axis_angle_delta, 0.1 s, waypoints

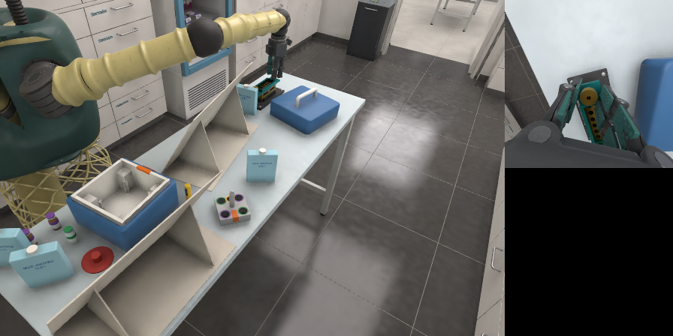R 961 -145 917, 0 0 -100, -6 -100 0, 34. Base. Camera 183 -1340 1589, 37 65 -67, 88 -47 4

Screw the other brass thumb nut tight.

position: 0.0 0.0 0.0; rotation: 0.04 -0.01 1.00 0.3
base: 0.0 0.0 0.0
